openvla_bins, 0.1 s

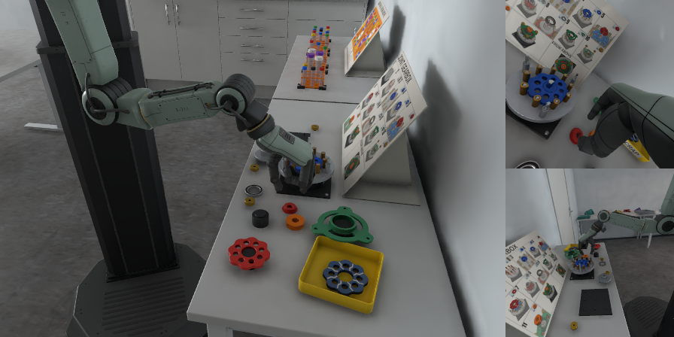R 93 40 916, 1 84 55, 98 9 -17, 24, tips 19 26 149, 20 86 150, 8 53 89, -13 48 79. Base. Camera 603, -2 -84 -54

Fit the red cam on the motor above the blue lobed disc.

128 132 130 128 128 128 47 128 127 129 128 129 129 128 128 128 128 128 128 128 128 128
